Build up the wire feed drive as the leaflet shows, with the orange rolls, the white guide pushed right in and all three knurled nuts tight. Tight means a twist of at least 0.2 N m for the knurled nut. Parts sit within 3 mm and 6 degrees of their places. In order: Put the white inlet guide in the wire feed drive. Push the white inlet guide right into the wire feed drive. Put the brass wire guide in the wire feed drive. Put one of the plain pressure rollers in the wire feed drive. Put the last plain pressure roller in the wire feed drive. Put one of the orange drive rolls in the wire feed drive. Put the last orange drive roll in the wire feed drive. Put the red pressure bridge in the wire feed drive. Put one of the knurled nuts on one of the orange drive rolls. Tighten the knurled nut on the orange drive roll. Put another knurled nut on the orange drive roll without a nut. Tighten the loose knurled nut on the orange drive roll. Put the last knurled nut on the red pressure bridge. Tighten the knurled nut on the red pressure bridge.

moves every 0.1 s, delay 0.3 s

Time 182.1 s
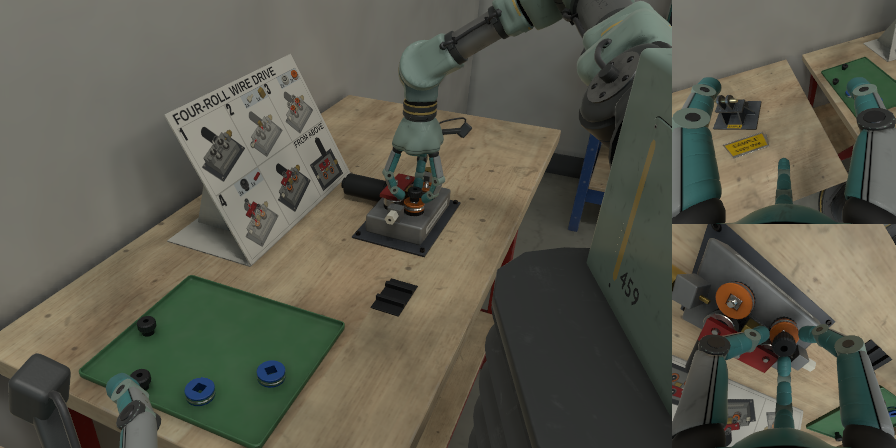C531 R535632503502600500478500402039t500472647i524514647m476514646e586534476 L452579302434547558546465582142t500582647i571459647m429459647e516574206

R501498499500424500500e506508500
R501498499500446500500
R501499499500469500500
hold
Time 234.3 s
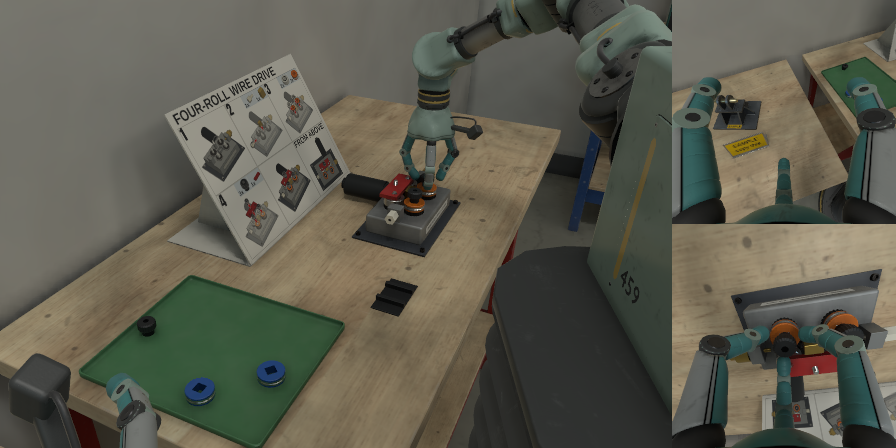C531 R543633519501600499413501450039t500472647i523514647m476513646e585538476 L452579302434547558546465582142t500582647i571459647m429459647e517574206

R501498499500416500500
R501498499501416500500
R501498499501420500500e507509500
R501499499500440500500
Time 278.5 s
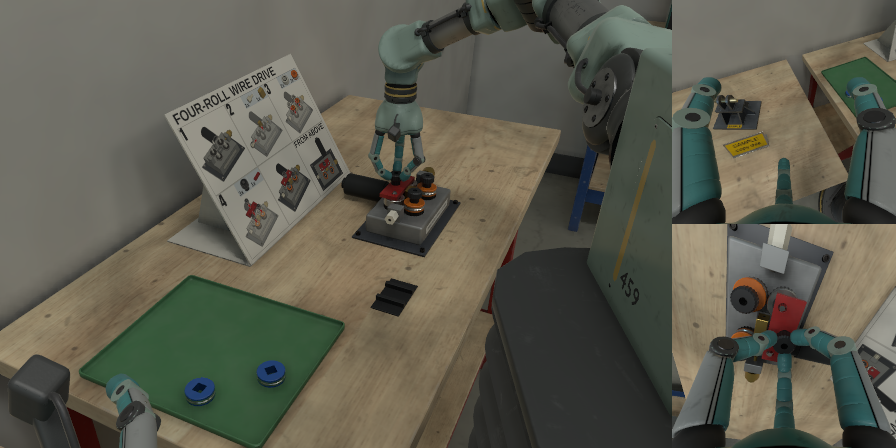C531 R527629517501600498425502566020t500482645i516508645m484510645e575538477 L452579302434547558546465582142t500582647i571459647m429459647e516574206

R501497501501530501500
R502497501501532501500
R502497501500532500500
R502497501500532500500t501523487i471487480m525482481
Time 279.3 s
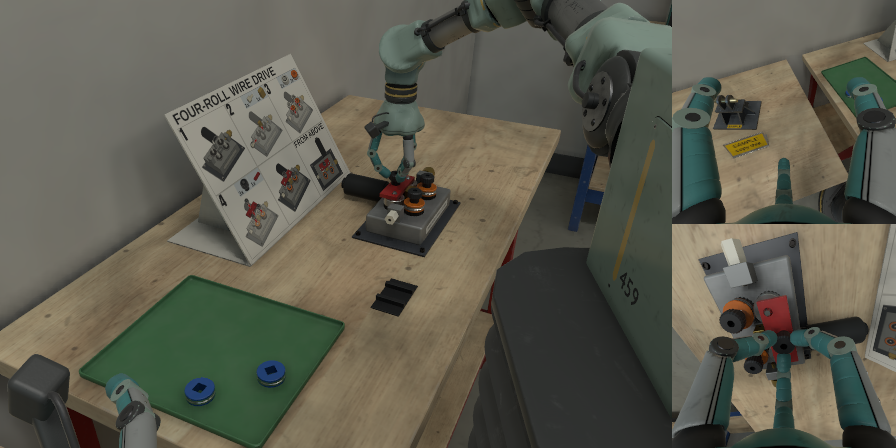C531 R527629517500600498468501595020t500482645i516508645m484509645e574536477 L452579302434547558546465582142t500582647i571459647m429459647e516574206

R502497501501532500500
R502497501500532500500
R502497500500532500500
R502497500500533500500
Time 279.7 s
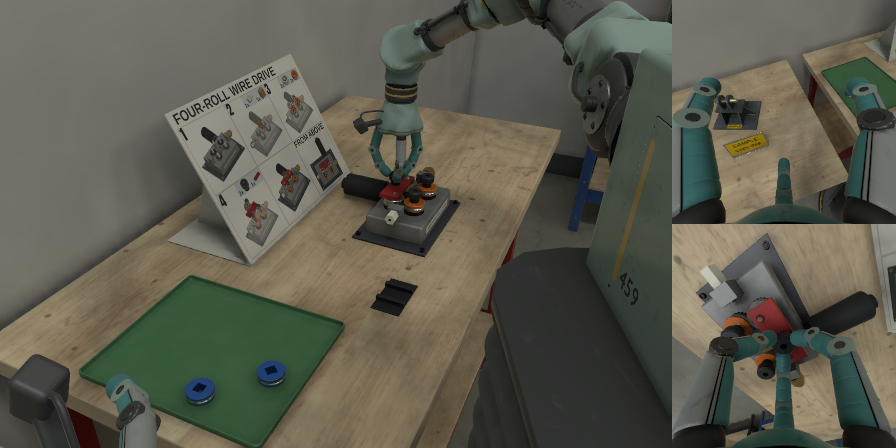C531 R527629517499600499501501600020t500482645i515508644m483509645e573535477 L452579302434547558546465582142t500582647i571459647m429459647e516574206

R502497500501533500500
R502497500501532500500
R503497500501532500500
R503497500500532500500
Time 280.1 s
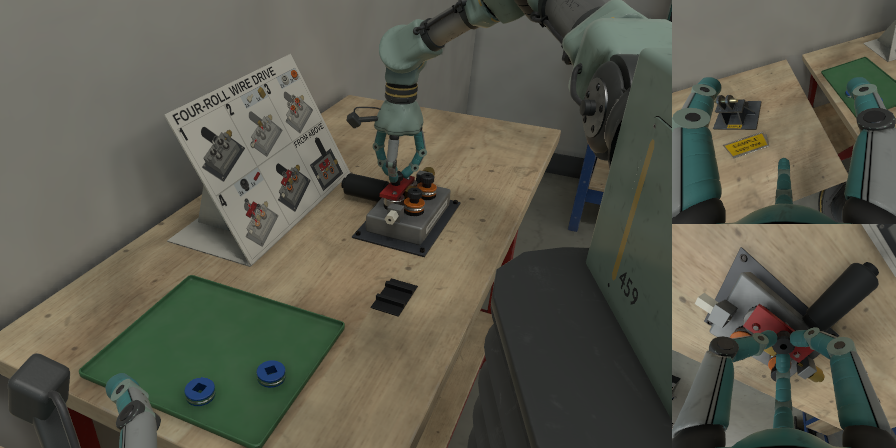C531 R527629517499600499534501594020t500482645i515508644m483509645e572534477 L452579302434547558546465582142t500582647i571459647m429459647e516574206

R503497500500532500500i473485480m527484481
R503497500500532500500
R502497500501532500500
R502497499501532500500
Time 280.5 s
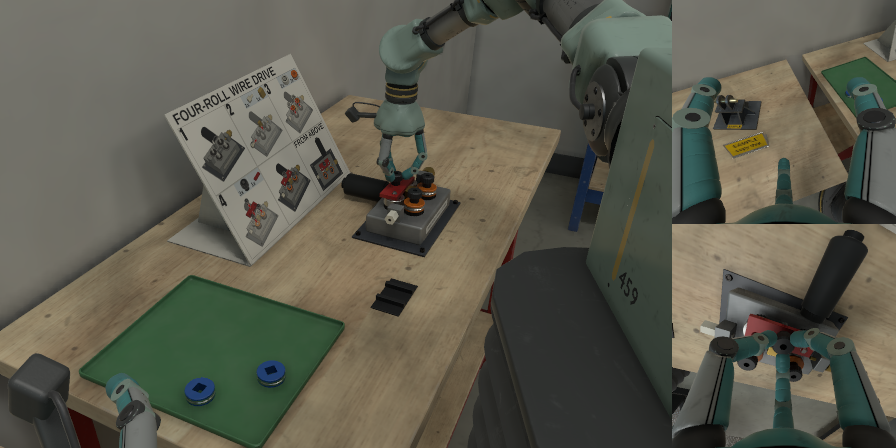C531 R527629517499600499563501577020t500482645i515509644m482508645e571532476 L452579302434547558546465582142t500582647i571459647m429459647e516574206

R502497499501532500500
R502497499500532500500
R502497499500531500500t500521489i476487483m525485484
R502497499500523500500t500517491i480489487m520487488
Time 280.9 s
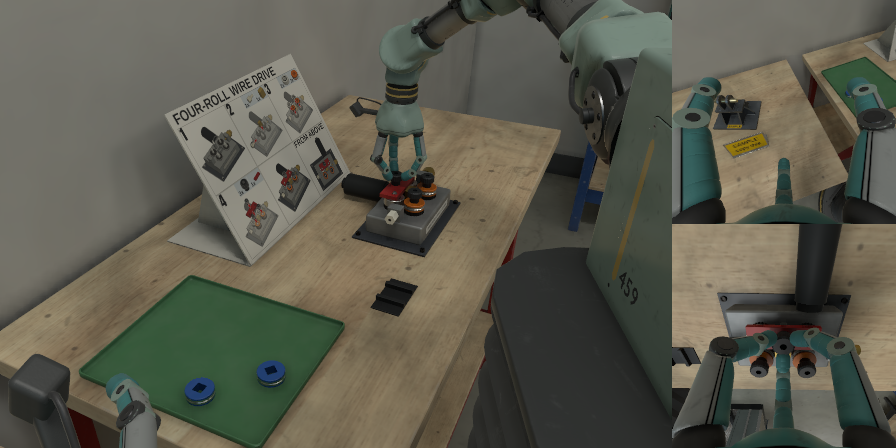C531 R527629517499600500585501552020t500482645i515508644m483509645e569530476 L452579302434547558546465582142t500582647i571459647m429459647e517574206

Rt500516492i481490488m519488489
R502497499t500518491i479488486m522486487
Rt500516492i482490488m519488489
hold
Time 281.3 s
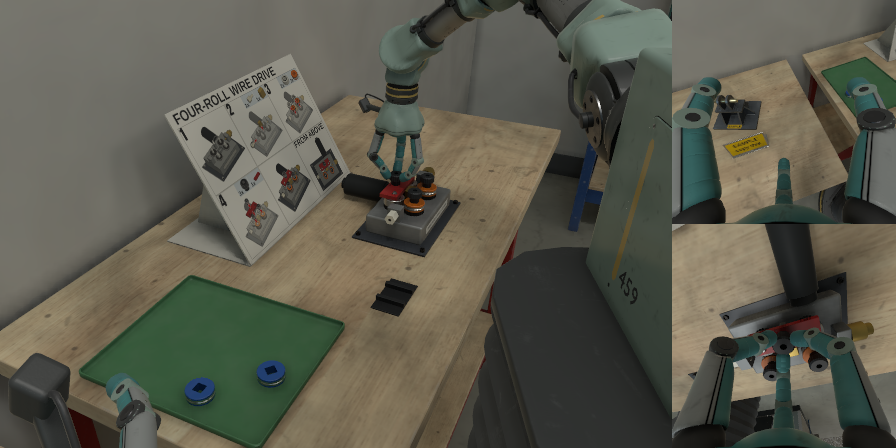C531 R527629517499600500597501524020t500482645i515508644m483509646e567528475 L452579302434547558546465582142t500582647i571459647m429459647e517574206

Ri482490489
Rt500512494i486492492m514491492
R502496499t500504498i495497498m505497498
Rt500499500i501500500m499500500
R501494499t500498500i502501500m498501500
R501494499t500497500i502502500m497502500
R501494499t500497500i503502500m497502500
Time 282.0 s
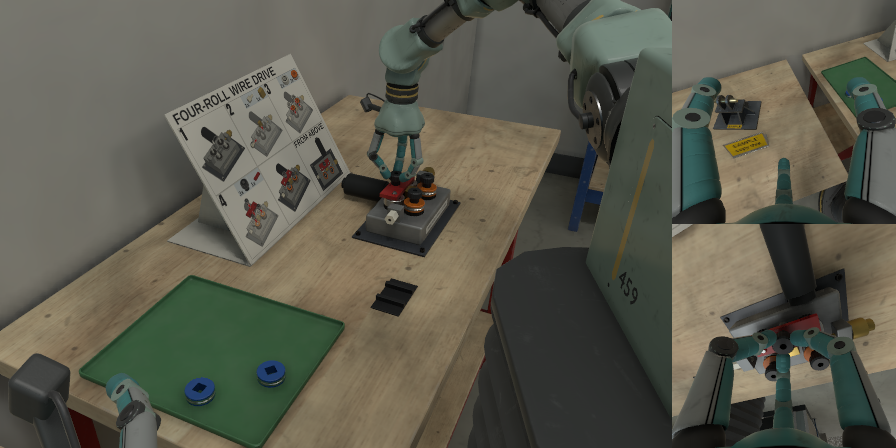C531 R527629517499600500598501522022t500481646i516508645m482509646e567528475 L452579302434547558546465582142t500582647i571459647m429459647e517574206

Rt500495500i505503501m496503500
Ri505503501m497502500
Rt500497500i504503501m498502500
hold
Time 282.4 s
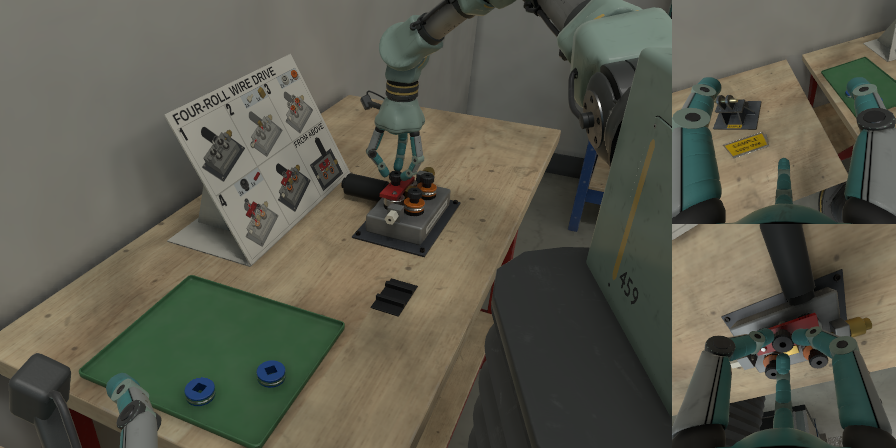C531 R527628517499600501598501522028t500478646i518510645m479511646e567527475 L453579302434547558546465582142t500582647i571459647m429459647e517574206

Rt500499501
R502499498500497500500
R502499498500477500500
R502500498500455500500
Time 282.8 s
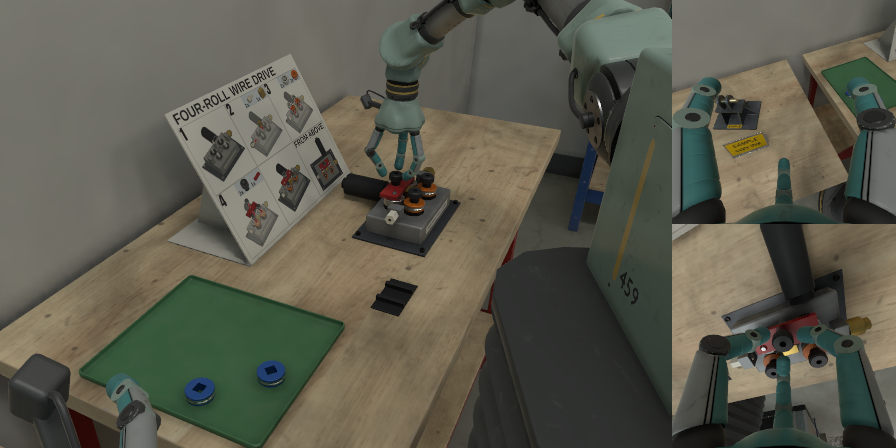C531 R527628517499600501598501522037t500473646i523513646m476513646e567527475 L452579302434547558546465582142t500582647i571459647m429459647e516574206

R501500498500436500500
R501500499500426500500
R501500499500423500500
R502501499500421500500
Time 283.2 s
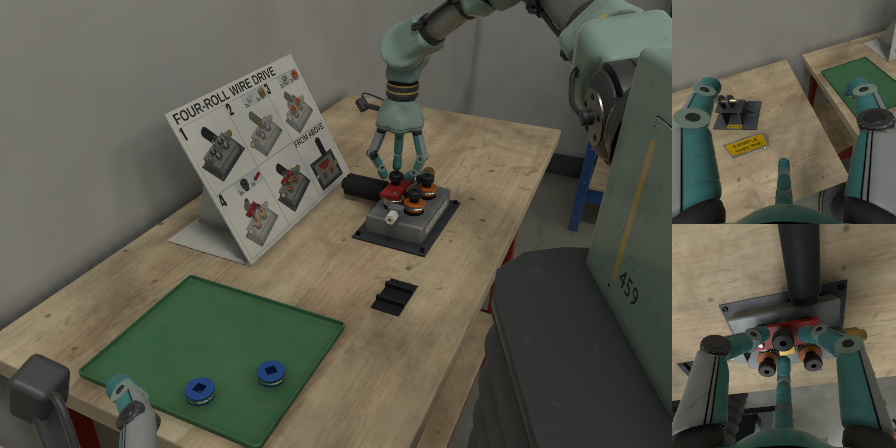C531 R527628517499600500589501545038t500473647i523513646m476513646e568528475 L452579302434547558546465581142t500582647i571459647m429459647e516574206

R501501498500421500500
R501501498500421500500
R501501498500421500500
R501501499500421500500
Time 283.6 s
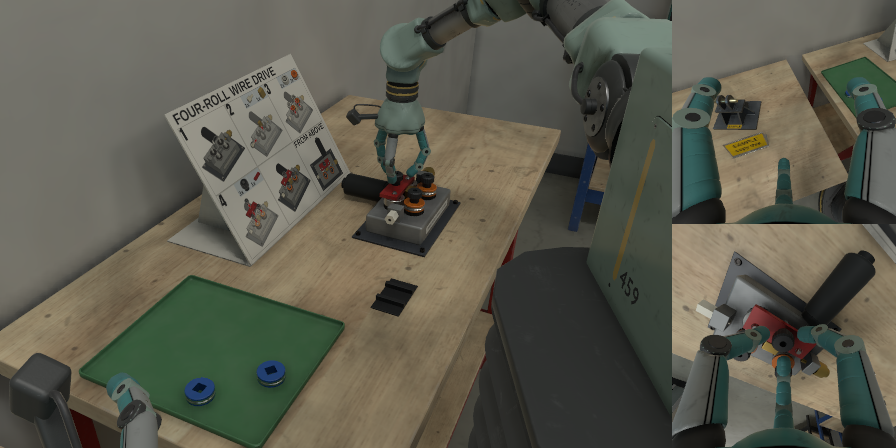C531 R527629517499600499530501596038t500473647i523513646m476513646e573533476 L453579302434547558546465581142t500582647i571459647m429459647e516574206

R501500499500421501500
R501501499500421501500
R501500499500420501500
R502499499500420500500
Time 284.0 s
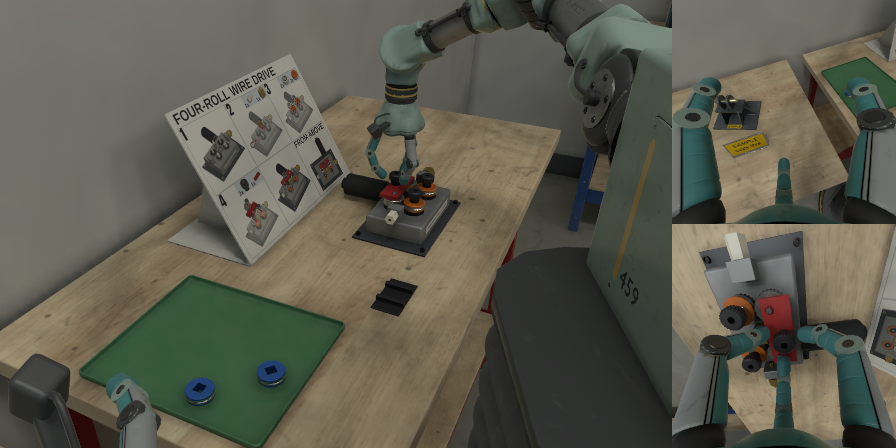C531 R527630517500600499450501586038t500473647i523513646m476513646e575537477 L452579302434547558546465582142t500582647i571459647m429459647e517574206

R501498499500420500500
R501498499500425500500
R501498499500444500500
R502499499500466500500
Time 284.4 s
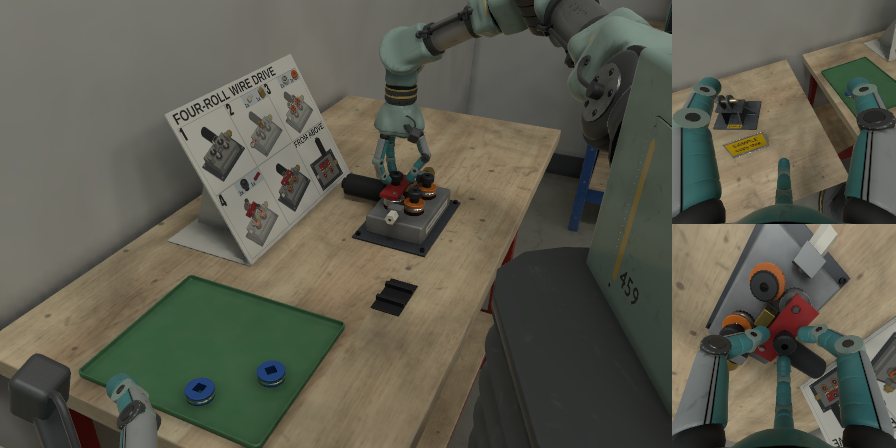C531 R527630517501600499402501521038t500473647i523513646m476513646e576539477 L452579302434547558546465582142t500582647i571459647m429459647e517574206

hold
hold
hold
hold
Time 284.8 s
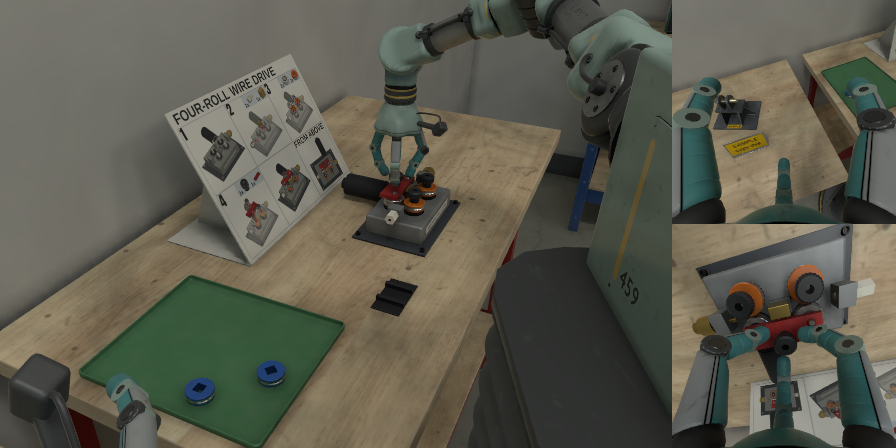C531 R527630517501600499407501465038t500473647i523513646m476513646e576540477 L452579302434547558546465582142t500582647i571459647m429459647e516574206

R501498498501504500500t500505499i497499500m503499500
R501498499501507500500t500506499i496498500m508496500
R501498499501510500500t500506500m504498501
R501498499500512500500t500504500i496498500m504498500
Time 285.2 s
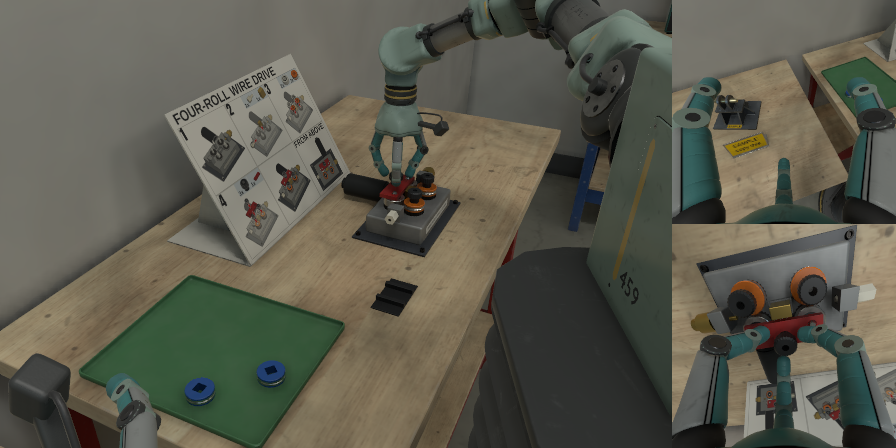C531 R528630517501600499408501462038t500473647i523513646m476513646e576540477 L452579302434547558546465582142t500582647i571459647m429459647e516574206

R501498499500517500500t500504500i496498500m503498500
R501498499500523500500t500501500i499499500m501499500
R501498499500528500500t500506497i492496496m509495496
R501498499500531501500t500512494i485492491m516491491
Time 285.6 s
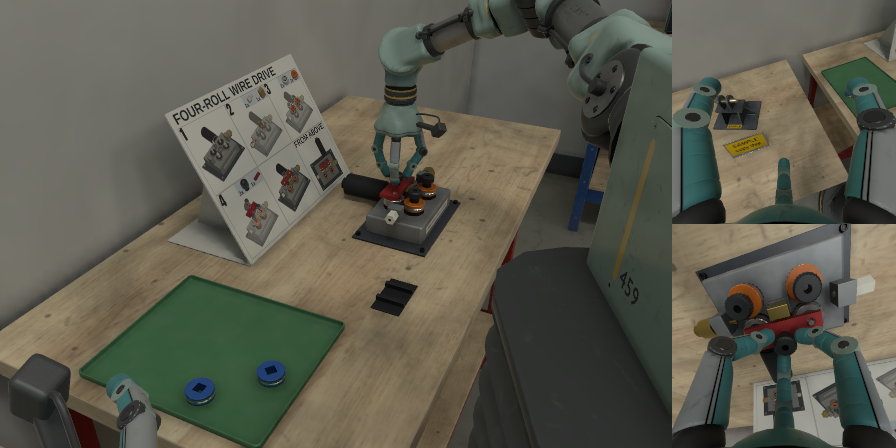C531 R527630517501600500404501472027t500480647i519511646m481511647e576540477 L452579302434547558546465582142t500582647i571459647m429459647e516574206

R501498499500532501500t500513494i483491491m517490490
R501498499500533500500t500512494i483492491
R501497499500532500500t500514493i481491490m518489489
R501497499500532500500m518488489
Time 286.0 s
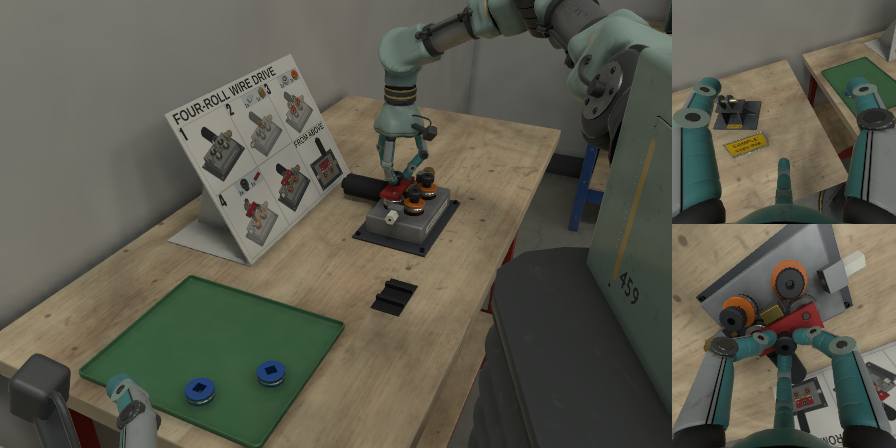C531 R527630517501600499400501499022t500482645i518509645m484510646e576540477 L452579302434547558546465582142t500582647i571459647m429459647e516574206

R501497499500532500500i480491489
R501497499500532500500
R501497499500533500500
R501497499501532500500
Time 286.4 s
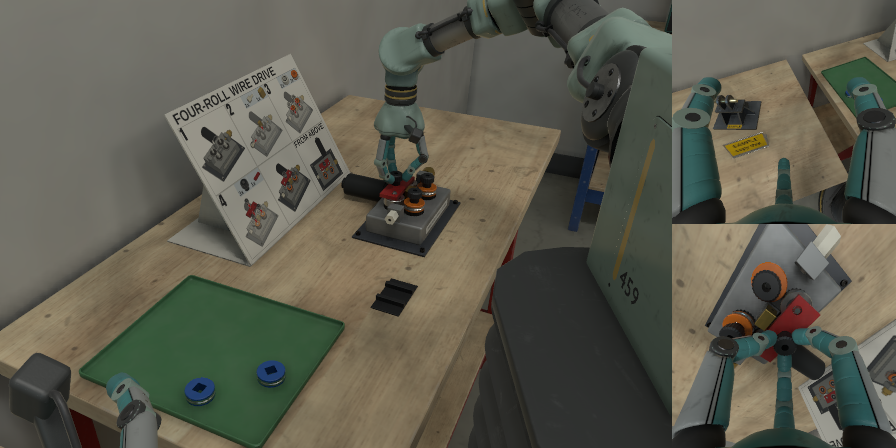C531 R527630517501600499405501533021t500482645i518509645m485509645e576539477 L452579302434547558546465582142t500582647i571459647m429459647e517574206

R501497499501532500500
R501497499501532500500t500516492i479491488m519488488
R501497499500532500500t500518491i477489486m522486486
R501497500500533501500t500520489i474488484m524485483
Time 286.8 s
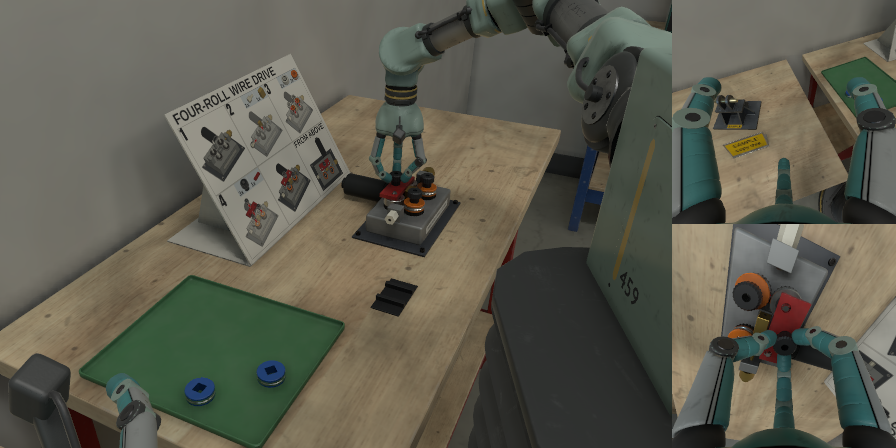C531 R527630517501600499422501562021t500482645i517509645m484509645e575539477 L452579302434547558546465582142t500582647i571459647m429459647e517574206

R501497500500532501500t500521488i473487483m525484482
R501497500500532500500t500519490i476489486m523486485
R501497500500532500500t500521489i474488484m525485483
R501497500500532500500
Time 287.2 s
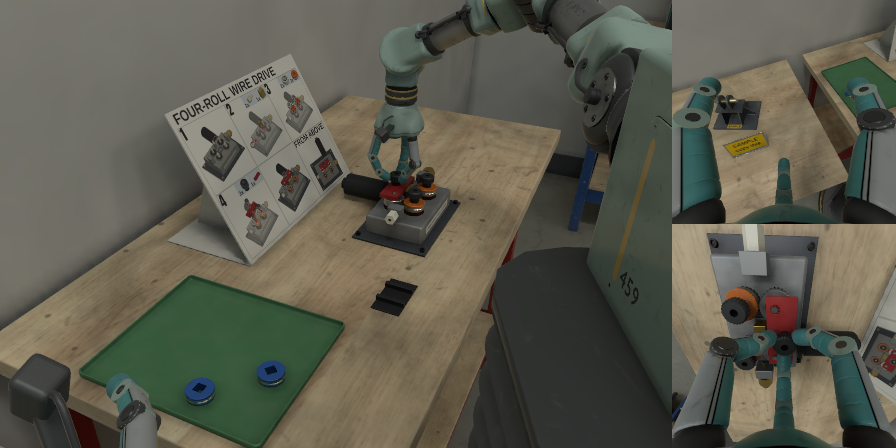C531 R527630517500600499447501585020t500482645i517509645m484509645e575538477 L452579302434547558546465582142t500582647i571459647m429459647e517574206

R501497500501533500500
R501497500501532500500i475488484
R501497500501532500500
R502497500501532500500t500520489i476488485m524486484
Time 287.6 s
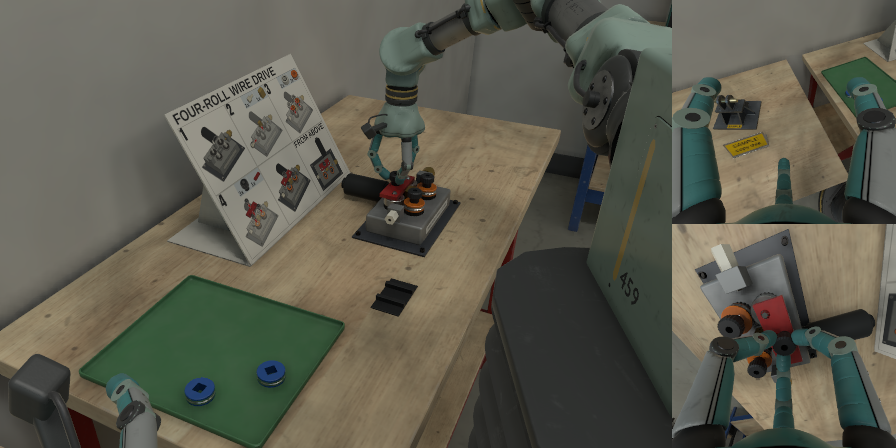C531 R527630517500600498478502598020t500482646i517509645m484508645e574537477 L452579302434547558546465582142t500582647i571459647m429459647e516574206

R502497500500532500500
R502497500500531500500
R502497500500523500500
hold
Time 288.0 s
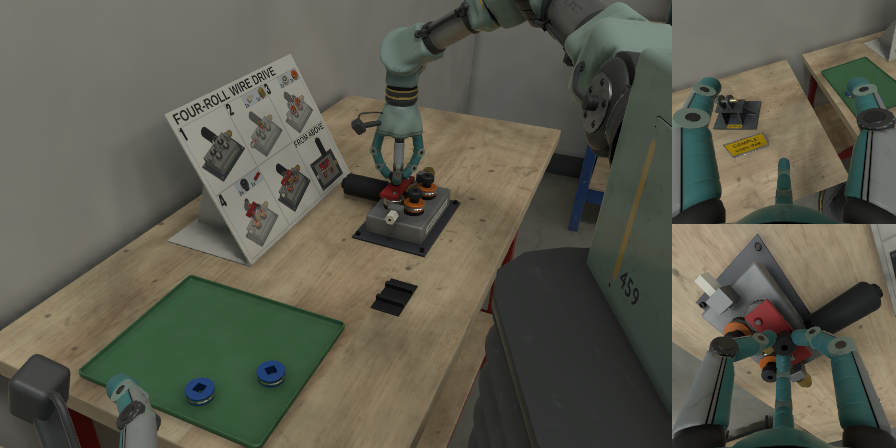C531 R527631517499600499512501599020t500482646i517509645m484508645e574536477 L452579302434547558546465582142t500582647i571459647m429459647e516574206

hold
hold
hold
hold
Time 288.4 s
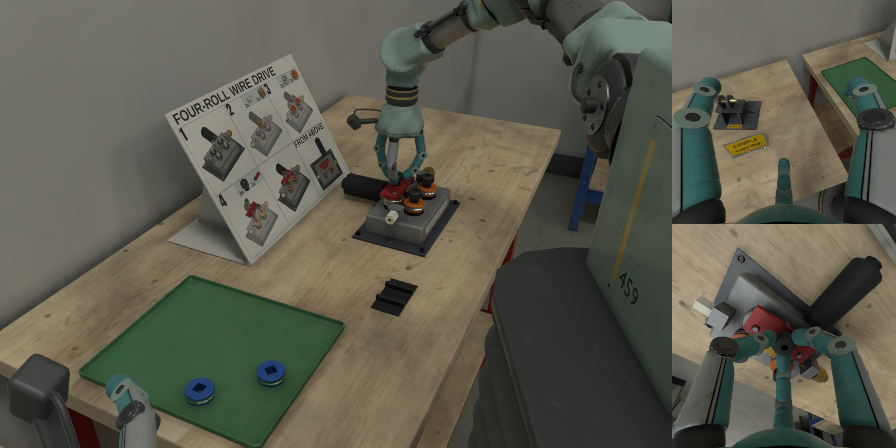C531 R527631517499600499535501594020t500482645i517509645m484508645e573535477 L452579302434547558546465582142t500582647i571459647m429459647e516574206

R502496500t500511495i487494494m513492493
R502495500t500501500i499500500m501500500
R502494500t500499500i501501500m499501500
R501494500t500498500i502501500m498501500
R501494499t500497499i503502499m497502499
Rt500496499i505503500m495503500
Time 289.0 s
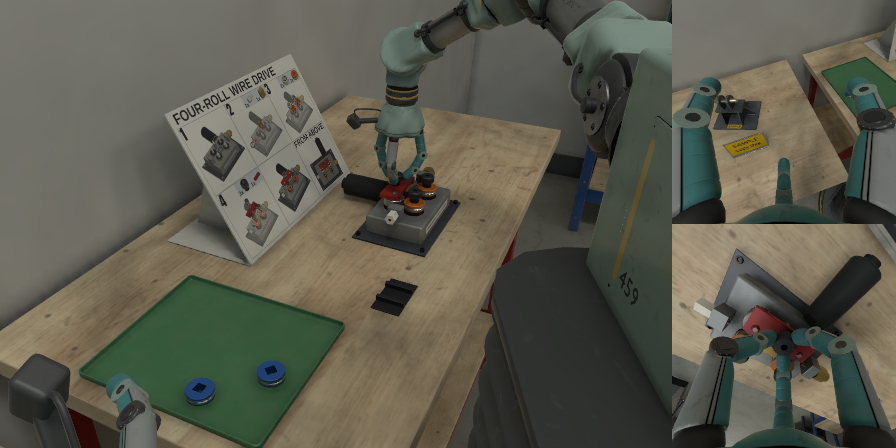C531 R527630517499600499536501593022t500481646i517509646m484509646e573535477 L452579302434547558546465582142t500582647i571459647m429459647e516574206

Rt500495500m495503501
Ri503503501m496503501
hold
hold
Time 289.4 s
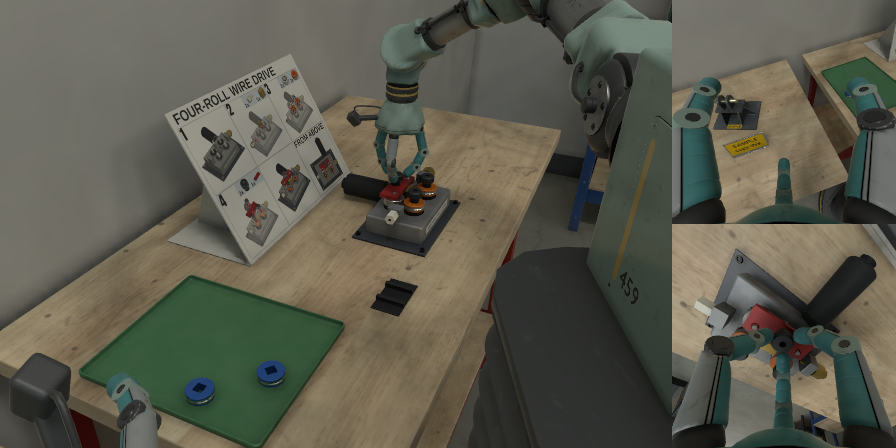C531 R527629517499600499535501594030t500477646i520511645m480510645e573534477 L453579302434547558546465582142t500582647i571459647m429459647e516574206

R502500499500478500500
R502501499500456500500
R502502499500437500500
R501501499500428501500
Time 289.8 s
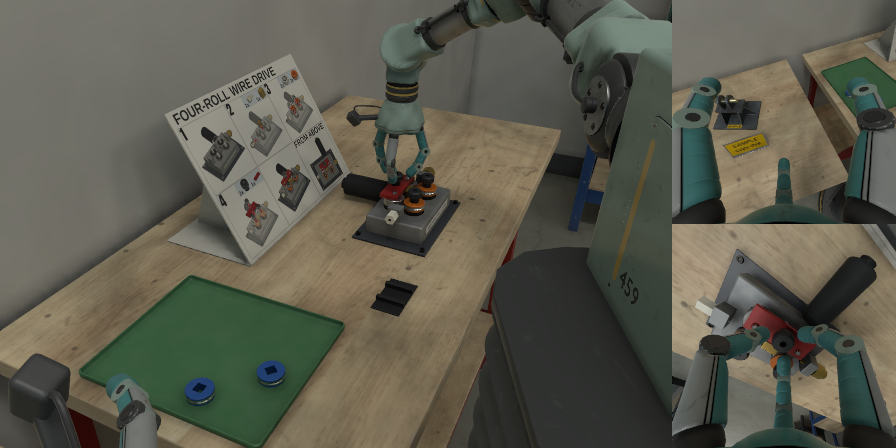C531 R527629517499600499535501594038t500473646i523513646m477513646e573534477 L452579302434547558546465582142t500582647i571459647m429459647e516574206

R501501499500425501500
R501500499500424501500
R501500499500423500500
R501499499501423500500
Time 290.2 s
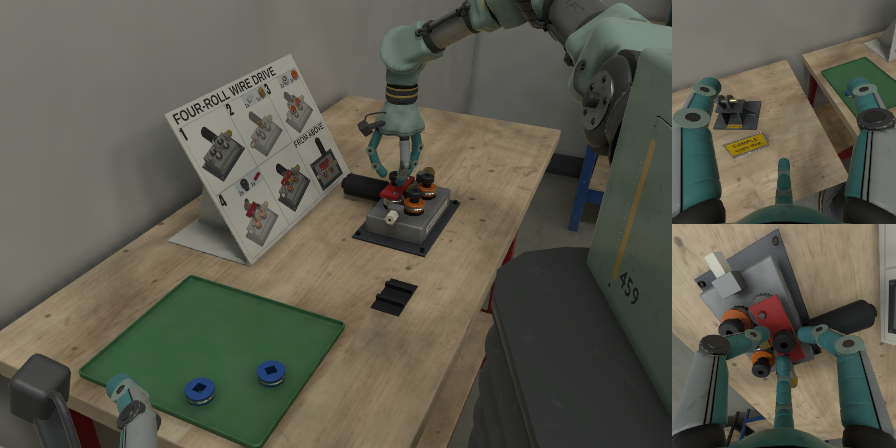C531 R527630517500600499475501597038t500473646i523513646m477513646e574536477 L452579302434547558546465582142t500582647i571459647m429459647e516574206

R501498499501423500500
R501498499500424500500
R502498498500424500500
R501498499500427500500
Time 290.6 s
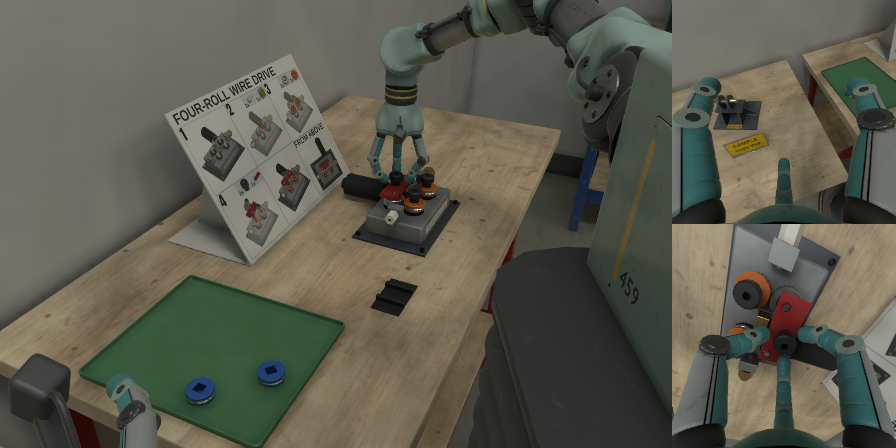C531 R527630517500600499413501549038t500473646i523513646m477513646e575539477 L452579302434547558546465582142t500582647i571459647m429459647e516574206

R501499499500445500500
hold
hold
hold
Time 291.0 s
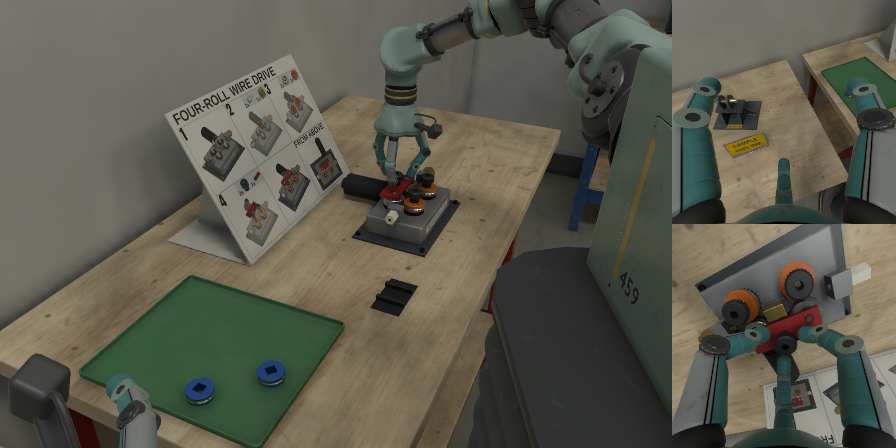C531 R527630517501600499404501474038t500473646i523513646m477513646e576540477 L452579302434547558546465582142t500582647i571459647m429459647e516574206

hold
hold
R501498498500503500500t500504500i497499500m504498500
R501498498500507500500i497498500
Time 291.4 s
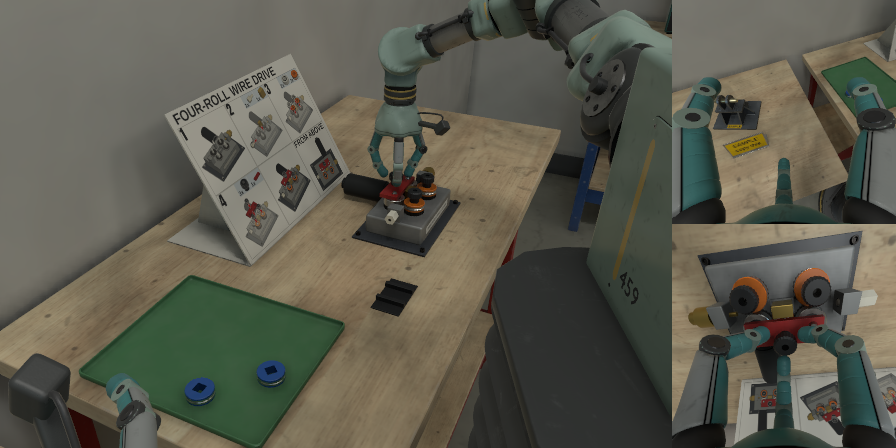C531 R527630517501600499411501455038t500473646i523513646m477513646e576541477 L452579302434547558546465582142t500582647i571459647m429459647e516574206

R502498499500509500500t500505500m504498500
R502498499500512500500t500505500i497498500m504498500
R501498499500517500500t500504500i497498500m504498500
R501498499500524500500t500503500i497498500
R501498499501528500500t500502500i496498500
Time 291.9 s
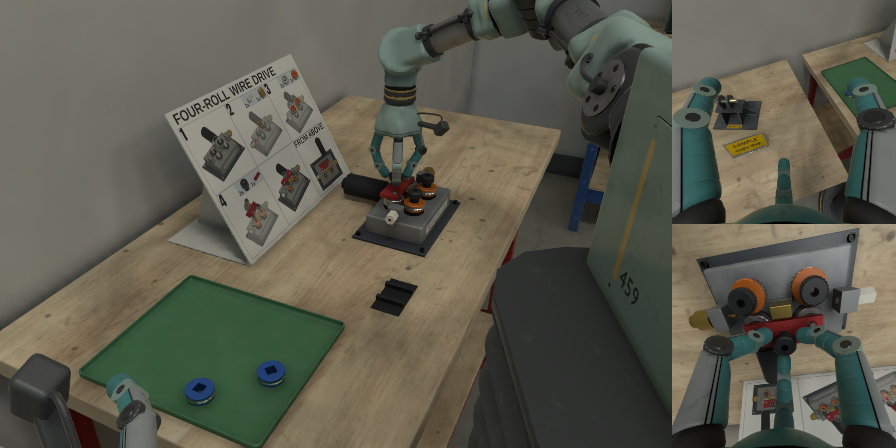C531 R527630517501600499408501460031t500477646i521512646m480512647e576541477 L452579302434547558546465582142t500582647i571459647m429459647e516574206

R501498499501531500500t500509496i489494495m511493494
R501498499501532500500t500517491i479489487m521487486
R501498499500532501500t500520489i475487484m524485483
R501498499500532501500t500517491i478489486m521487486
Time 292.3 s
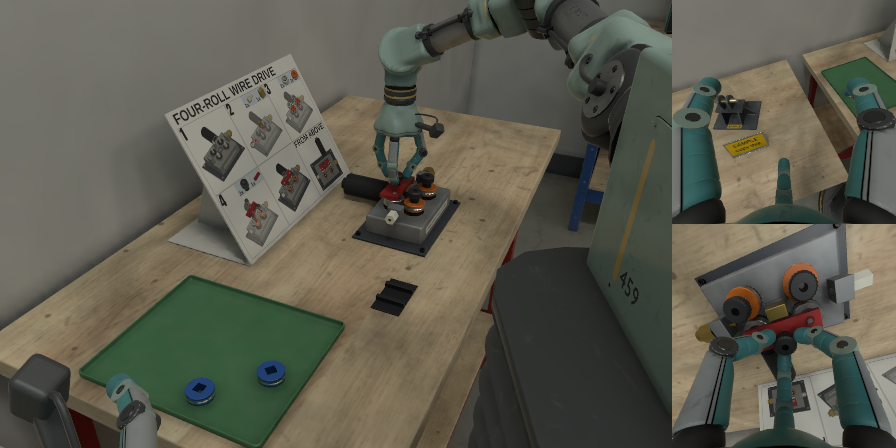C531 R527630517501600499402501480025t500481647i519510647m483511647e576540477 L452579302434547558546465582142t500582647i571459647m429459647e516574206

R501497499500532501500i477489486
R501497499500532500500t500518491m522486486
R501497499500532500500i476489485
R501497499500532500500
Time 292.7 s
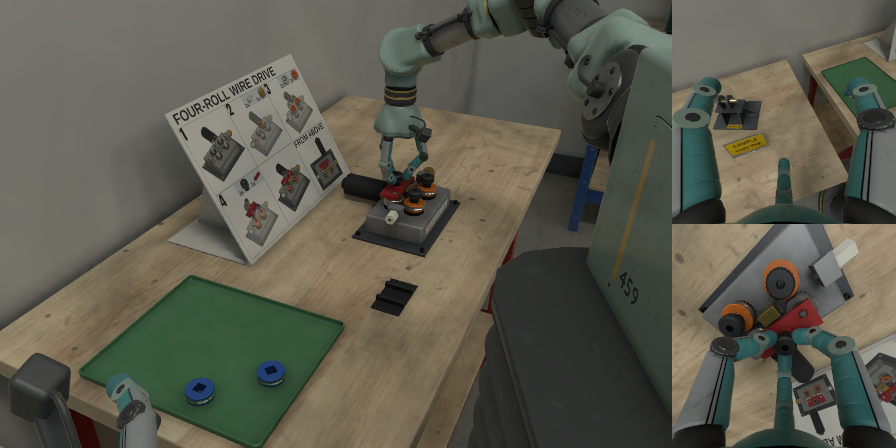C531 R527631517501600499401501513021t500483645i518509646m485510645e576540477 L452579302434547558546465582142t500582647i571459647m429459647e516574206

R501497499500532500500
R501497499500533500500
R501497499500533500500i477490486m521486486
R501497499501532500500
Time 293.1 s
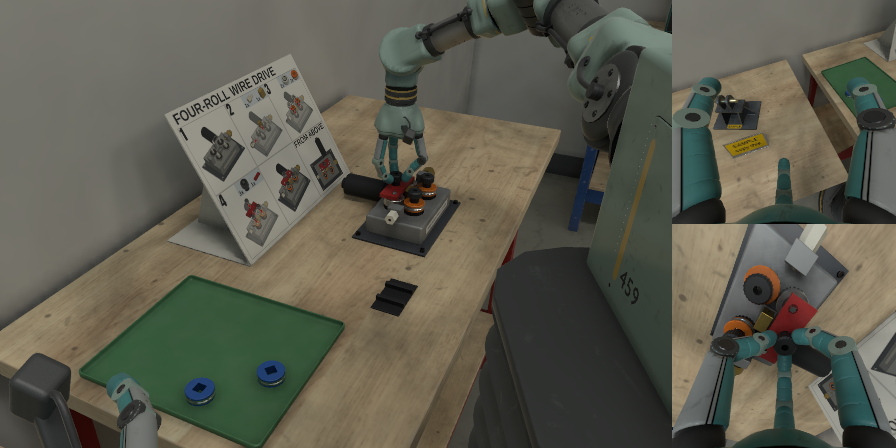C531 R527631517501600499411501545021t500482646i518508645m485509645e576539477 L452579302434547558546465582142t500582647i571459647m429459647e516574206

R501497500501532500500
R501497500501532500500
R501497500500532500500
R501497500500532501500
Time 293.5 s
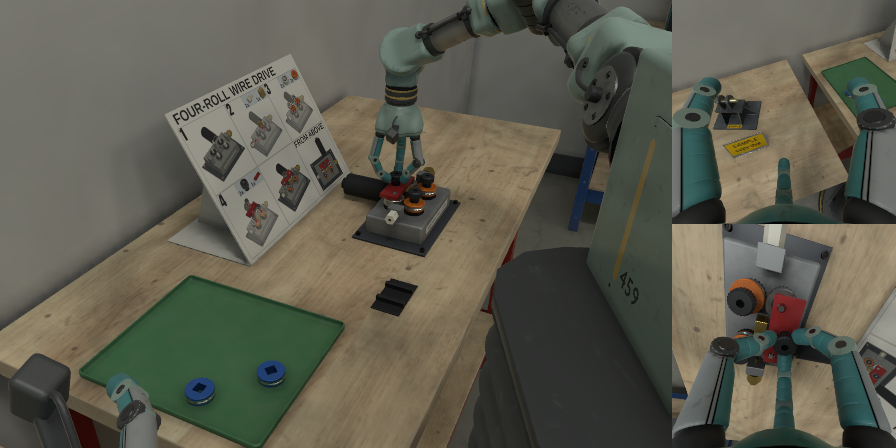C531 R527631517500600498431501572021t500482646i517509645m485509645e575538477 L452579302434547558546465582142t500582647i571459647m429459647e517574206

R501497500500532501500
R501497500501532500500
R501497500501533500500t500518491i477490487m520487487
R501497500501533500500
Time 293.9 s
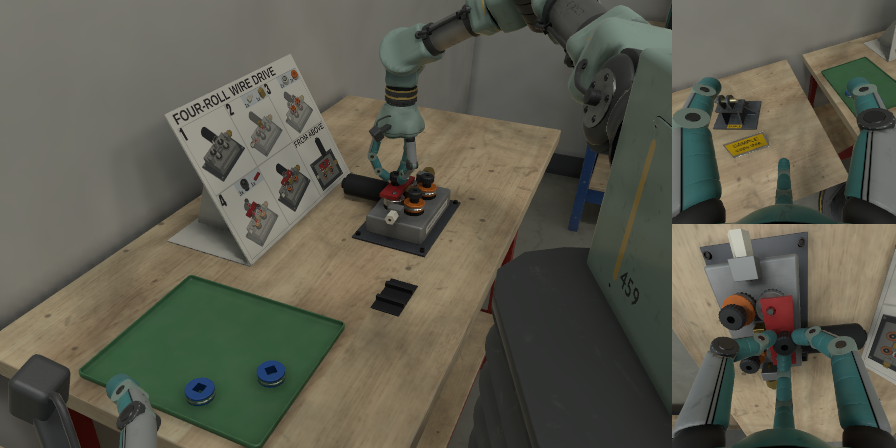C531 R527631517500600499459501591021t500482646i517509645m485509645e575538477 L452579302434547558546465582142t500582647i571459647m429459647e516574206

R501497500500533500500
R501497500500532500500
R501497500500531500500
R501497500501523500500
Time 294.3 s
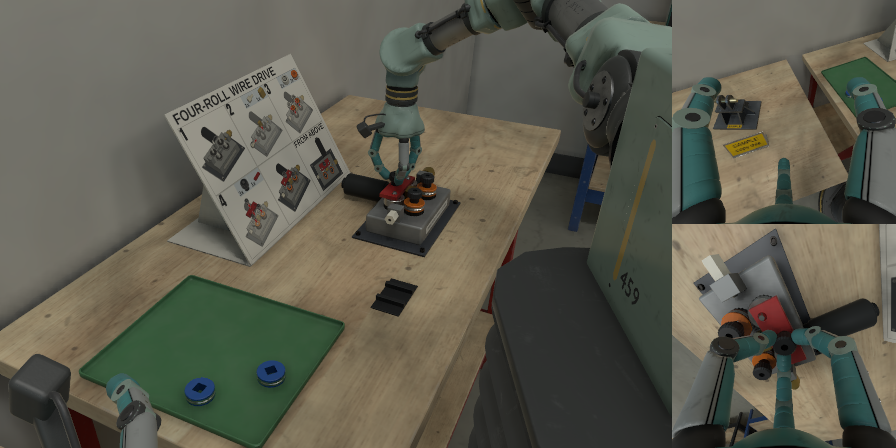C531 R527631517500600499491501600021t500482646i517508645m485509645e574536477 L452579302434547558546465582142t500582647i571459647m429459647e516574206

Ri477492487m519486487
hold
hold
Ri476493487m518484487
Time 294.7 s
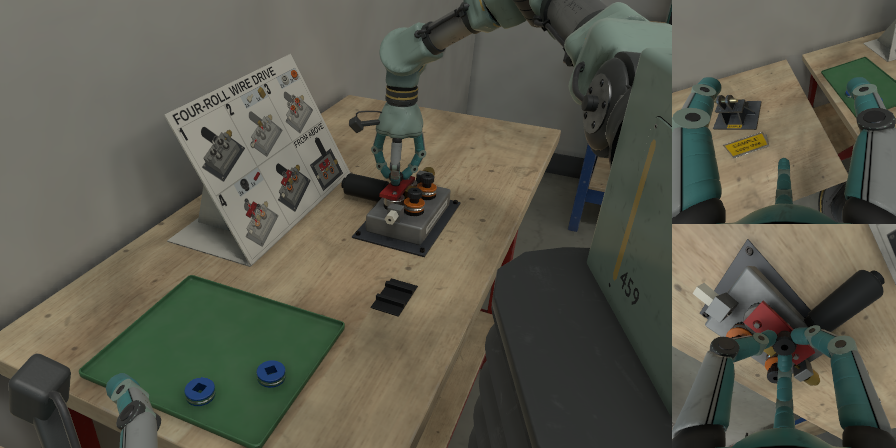C531 R527631517500600499523501597021t500482646i518507645m485510645e573536477 L452579302434547558546465582142t500582647i571459647m429459647e516574206

hold
Rt500514493i482493491m514488491
R501496501t500505498i493498498m505496498
Rt500499500i501500500m500501500
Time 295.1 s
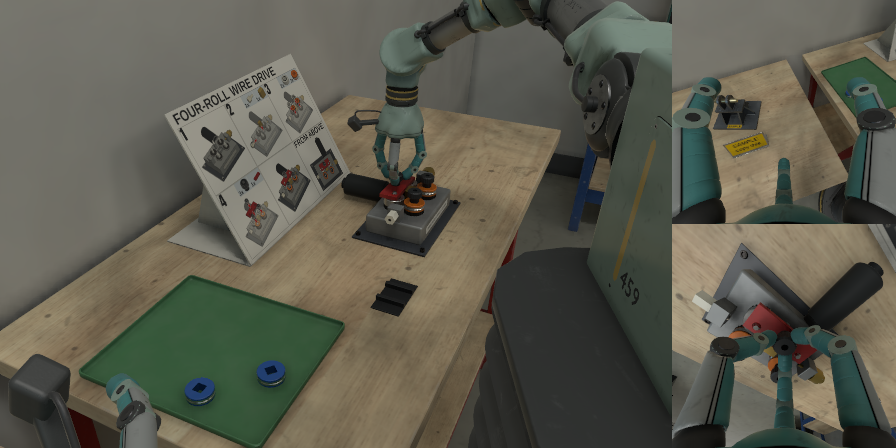C531 R527631516500600499528501596021t500482646i518507645m485510645e573535477 L452579302434547558546465582142t500582647i571459647m429459647e516574206

R501494500t500498500i502501500m498501500
R501494500500500501500t500498500i503502500m497502500
R501494499t500497499i503503499m497502499
Rt500495499i503504500m495503500
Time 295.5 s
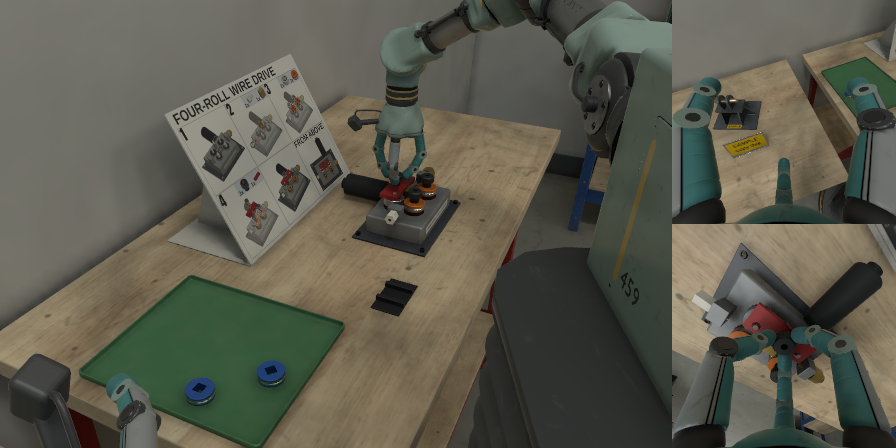C531 R527630517500600499528501596023t500480646i519507646m484510646e573535477 L452579302434547558546465582142t500582647i571459647m429459647e516574206

Rt500494500i502504501m495502501
Rt500496500i502503501
Rt500499501i501502501m497501501
Rm498500500
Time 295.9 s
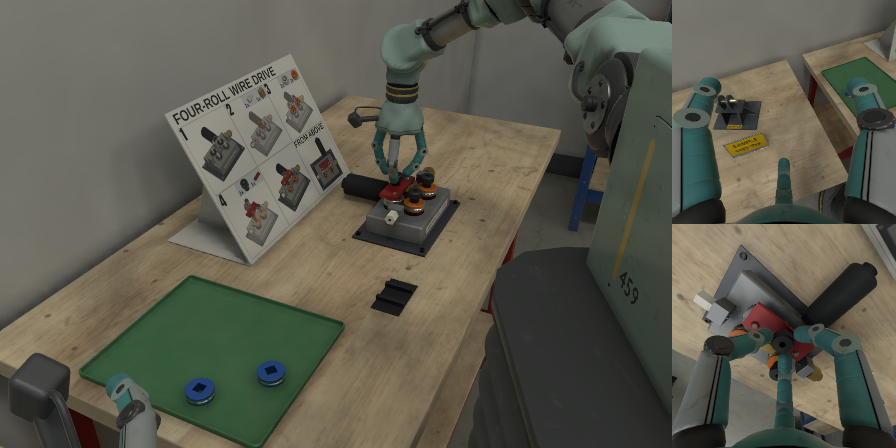C531 R527629517499600499528501596031t500476646i522510645m481512645e573534477 L452579302434547558546465582142t500582647i571459647m429459647e516574206

R501499499500498500500
R501501499500486500500
R501502499500471500500
R502502499500459500500
R502501499500456500500
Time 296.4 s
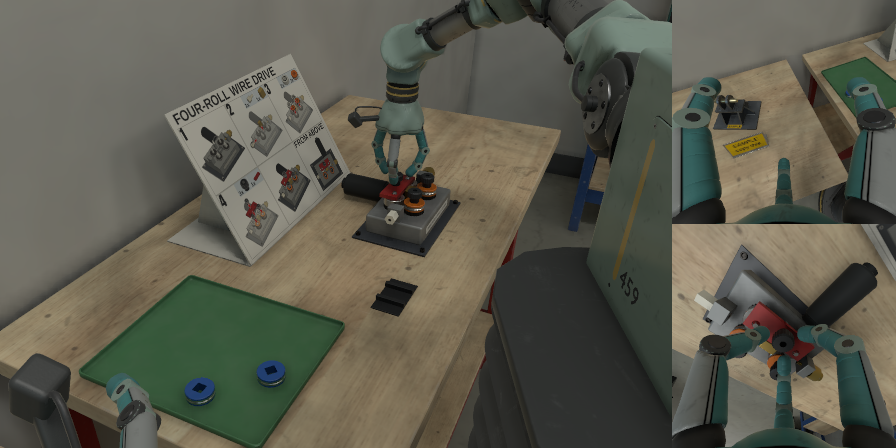C531 R527629517499600499528501596038t500473647i523513647m477514646e573534477 L452579302434547558546465582142t500582647i571459647m429459647e516574206

R501499499500466500500
hold
hold
hold
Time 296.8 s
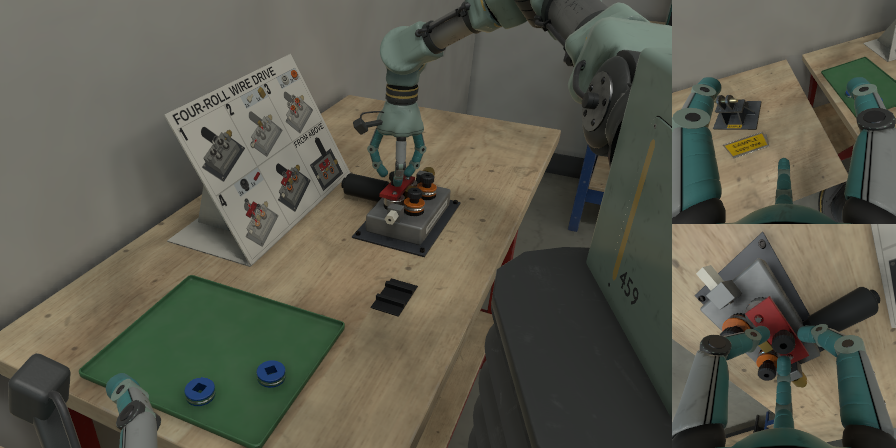C531 R527630517499600499495501600038t500473647i523513647m476514646e574536477 L452579302434547558546465582142t500582647i571459647m429459647e516574206

hold
hold
R502498499500503500500t500505500i496498500m503498500
R502498499500507500500t500506500m504498500
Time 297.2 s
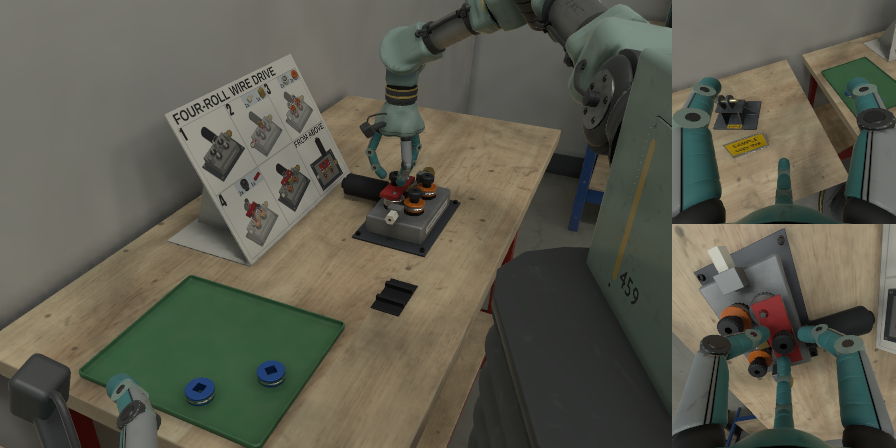C531 R527630517500600499477501597038t500473647i523513647m476514646e574537477 L452579302434547558546465582142t500582647i571459647m429459647e516574206

R502498499501510500500t500506500i495498500
R501498499501512500500t500505500i495498500m504498500
R501498499501517500500t500501500i496498500m504498500
R501498499500523500500m504498500
R501499499500528500500t500507497i493496497m506497497
